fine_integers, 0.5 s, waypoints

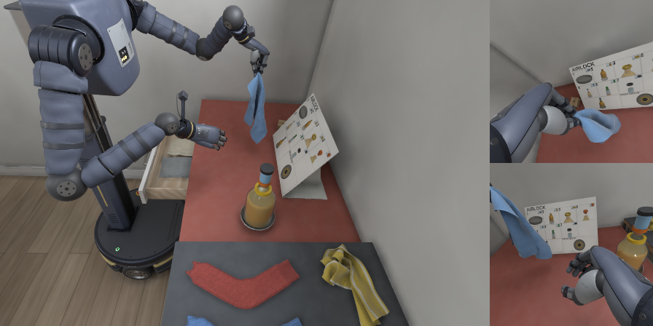R 424 -81 981, 15 69 -70, 98 -21 1, 25, tips 15 27 125, 21 67 125, 4 67 125, -13 68 121, -27 70 109. L 576 125 1145, 5 -10 -99, -90 -44 0, 0, tips 15 -38 125, 21 -50 126, 4 -49 126, -12 -47 121, -27 -49 109. Base. Camera 492 -847 1572, 5 73 -69, 100 1 8
42366,-8142,98067,-19655,-15889,-8235,2469,1510,2714,12453,2110,6651,12502,407,6715,12510,-1262,6762,12126,-2732,6955,10930,57622,12497,114464,26072,-16331,1450,0,1466,-3755,12524,2094,-5045,12567,359,-4929,12595,-1218,-4681,12133,-2720,-4929,10898,0,0,0

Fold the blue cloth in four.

42370,-8136,98066,-19653,-15890,-8235,2431,1529,2784,12408,2108,6593,12532,405,6708,12513,-1264,6756,12129,-2725,6940,10928,57627,11024,114478,26071,-16598,1234,0,1618,-5586,11924,2026,-4062,12140,423,-4386,12313,-1218,-4677,12134,-2712,-4926,10898,16,0,1
